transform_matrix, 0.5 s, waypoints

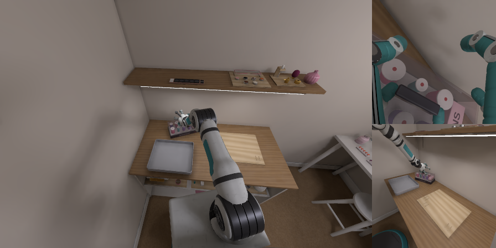R 888 43 963, 81 9 -59, -6 -97 -23, 107, tips 0 -65 147, 61 -20 147, 38 52 147, -27 50 145, -51 -26 145. Base. Camera 16 172 1823, 67 -13 -73, -19 -98 0
matrix: 0.590 -0.062 0.805 0.888 -0.223 -0.971 0.089 0.043 0.776 -0.232 -0.586 0.963; gripper: 0.107; thumb: 0.000 -0.065 0.147; index: 0.061 -0.020 0.147; middle: 0.038 0.052 0.147; ring: -0.027 0.050 0.145; little: -0.051 -0.026 0.145
base: 0.000 0.000 0.000

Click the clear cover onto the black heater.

matrix: 0.577 -0.058 0.814 0.893 -0.226 -0.970 0.091 0.044 0.785 -0.236 -0.573 0.981; gripper: 0.101; ring: -0.053 0.023 0.142; little: -0.055 0.013 0.142
base: 0.001 0.000 0.000
